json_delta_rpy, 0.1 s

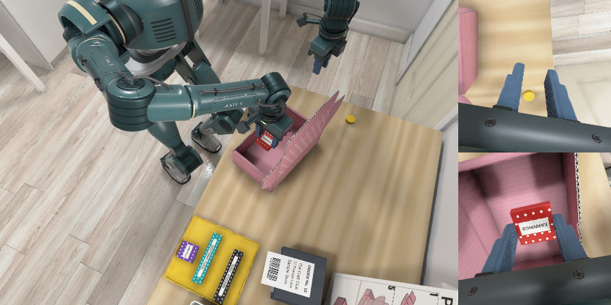R 484 -48 114, 1 0 -100, -100 1 -1, 44. L 462 223 162, 0 1 -100, 3 100 0, 26. Base. Camera 723 -426 865, -34 32 -88, 74 67 -4

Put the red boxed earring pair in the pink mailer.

{"right": {"position": {"x": 0.1, "y": 17.1, "z": -0.4}, "grip": 0.31}}
